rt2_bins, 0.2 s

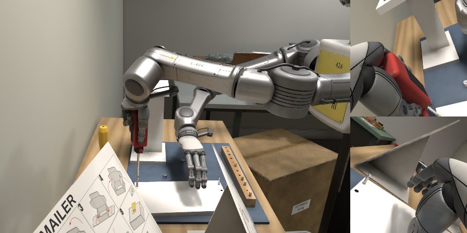R 612 192 66, 1 47 -88, -1 88 47, 99, tips 9 -7 132, 25 109 135, 7 108 136, -11 109 131. L 789 145 200, -5 -3 -100, -26 96 -2, 35, tips 14 -24 133, 26 -76 136, 6 -76 135, -11 -47 60. Base. Camera 805 1023 590, -13 -93 -35, -99 12 6

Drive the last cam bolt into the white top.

0 128 128 128 128 128 128 0 128 128 128 128 128 128 128 128 128 128 128 128 128 129 127 128 128 128 206 128 128 128 128 128 128 128 128 128 128 128 128 128 128 128
